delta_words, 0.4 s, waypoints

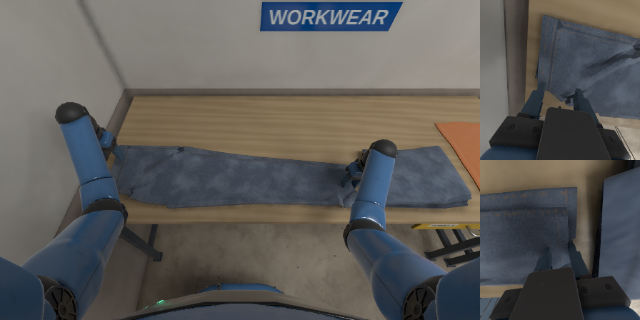R 443 787 436, -8 100 1, 100 8 0, 36. L -476 663 484, 0 100 9, 100 0 0, 57. Base. Head 0 55. Camera 1605, 0 82 58, 100 0 0

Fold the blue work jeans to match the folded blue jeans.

R left 2 down 3 near 1 tipaway 0 close 6 L right 0 B501500500 E501500
